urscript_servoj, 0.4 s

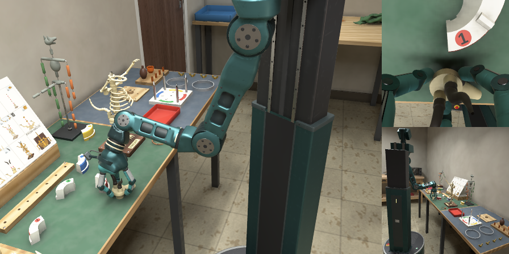R joints 57 13 90 34 -82 123, 357 -311 812, 0 0 -100, -100 -3 0, 41, tips 0 -26 153, 25 14 152, -27 15 152. Torso joints 704. Base. Camera 762 598 1592, -54 -68 -50, -76 64 -4
servoj([0.9879, 0.2321, 1.5792, 0.5857, -1.4275, 2.1525])
rq_move(185)
set_thumb([0.000, -0.026, 0.153])
set_index([0.025, 0.014, 0.152])
set_middle([-0.027, 0.015, 0.152])
set_torso([0.704])
set_base([0.000, 0.000, 0.0000])

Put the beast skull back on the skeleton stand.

servoj([0.9935, 0.2459, 1.6578, 0.5776, -1.5003, 2.2093])
rq_move(211)
set_thumb([0.000, -0.016, 0.149])
set_index([0.013, 0.007, 0.147])
set_middle([-0.016, 0.008, 0.148])
set_base([0.000, 0.000, -0.0002])
